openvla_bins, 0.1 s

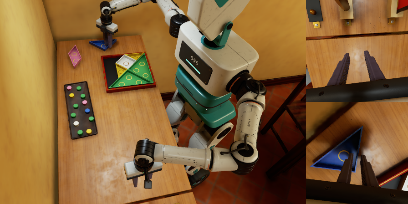R -288 -369 1618, -8 61 79, 85 46 -27, 20. L -46 315 994, -8 62 78, -95 20 -26, 40. Base. Camera 1096, 8 -61 -79

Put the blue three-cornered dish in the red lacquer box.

128 128 128 128 128 127 0 128 128 128 128 128 128 79 128 128 128
